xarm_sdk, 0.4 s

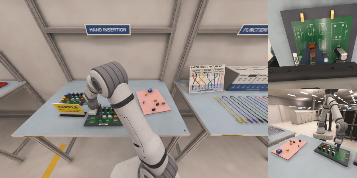R 509 270 38, 1 0 -100, 96 -30 1, 12. Base. Head -17 38. Camera 6 124 658, 75 -24 -61, -30 -95 0
arm.set_servo_cartesian([508.6, 270.3, 37.8, 179.7, -0.3, 72.8])
arm.set_gripper_position(90)
base.move(0.0, 0.0, 0.0)
head.move(-17.4, 37.8)

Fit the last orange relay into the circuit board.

arm.set_servo_cartesian([508.7, 270.4, 34.5, 179.7, 0.1, 72.8])
arm.set_gripper_position(168)
